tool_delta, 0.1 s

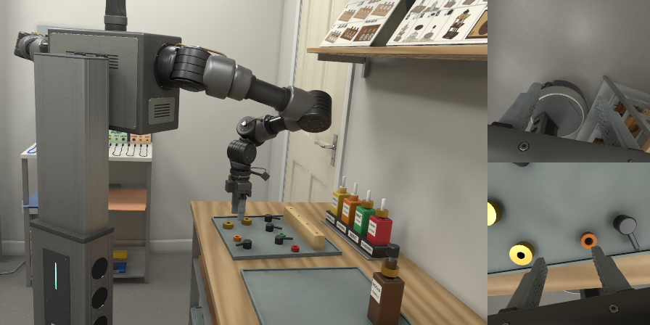R 16 507 1450, 0 100 0, 31 0 -95, 56. L -625 364 1937, 0 100 0, 96 0 28, 68. Base. Camera 598, 2 22 97, 100 -7 0

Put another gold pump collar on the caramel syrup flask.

R501501500500500500500 L500500500500500500500 B500500505
